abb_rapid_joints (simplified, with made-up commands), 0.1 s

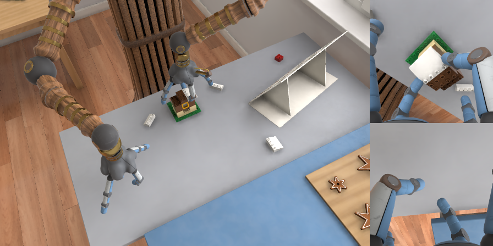R joints 58 59 -84 84 59 -92 -14, 719 -418 124, 0 0 -100, 79 61 0, 41, tips 0 -31 179, 144 0 159, 0 30 178, -146 0 158. L joints 14 88 -123 120 70 -64 -71, 437 -36 119, 1 1 -100, 100 -3 1, 57, tips 0 39 178, 116 0 177, 0 -38 177, -115 0 177. Torso joints 424. Base. Camera 1342 -357 1197, -56 18 -81, 42 90 -9
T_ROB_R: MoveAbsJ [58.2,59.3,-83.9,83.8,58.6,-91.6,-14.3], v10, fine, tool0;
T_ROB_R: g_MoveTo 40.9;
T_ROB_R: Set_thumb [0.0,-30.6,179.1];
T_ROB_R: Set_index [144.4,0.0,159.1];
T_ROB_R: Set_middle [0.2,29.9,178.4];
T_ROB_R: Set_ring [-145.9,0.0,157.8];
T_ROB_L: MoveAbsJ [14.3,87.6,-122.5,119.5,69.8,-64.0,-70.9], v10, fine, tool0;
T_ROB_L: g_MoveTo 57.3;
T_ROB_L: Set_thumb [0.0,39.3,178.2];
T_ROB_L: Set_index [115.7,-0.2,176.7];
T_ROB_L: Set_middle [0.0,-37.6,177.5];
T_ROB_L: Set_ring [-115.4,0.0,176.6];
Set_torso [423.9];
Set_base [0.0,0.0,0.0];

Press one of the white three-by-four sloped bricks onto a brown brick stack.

T_ROB_R: Set_index [146.9,0.0,157.3];
T_ROB_R: Set_middle [0.2,29.5,178.4];
T_ROB_R: Set_ring [-145.5,0.0,158.0];
T_ROB_L: g_MoveTo 41.7;
T_ROB_L: Set_thumb [0.0,20.3,170.2];
T_ROB_L: Set_index [115.6,-0.2,176.8];
T_ROB_L: Set_middle [0.0,-10.8,165.4];
T_ROB_L: Set_ring [-116.3,0.0,176.4];
Set_base [0.1,0.0,0.0];
